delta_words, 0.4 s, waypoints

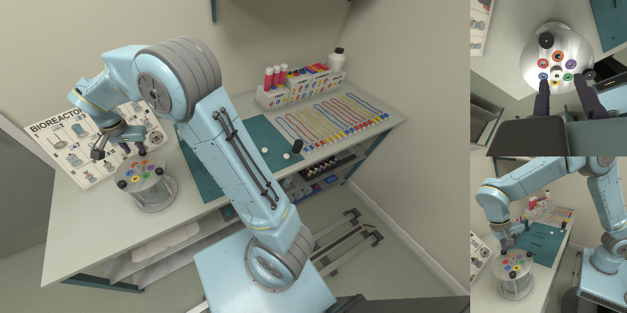R -347 458 401, 0 100 1, 100 0 8, 36. Base. Camera 711, 0 78 63, 100 0 0

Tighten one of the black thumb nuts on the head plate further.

R left 1 up 1 near 25 tipaway 1 ccw 41 B500500500
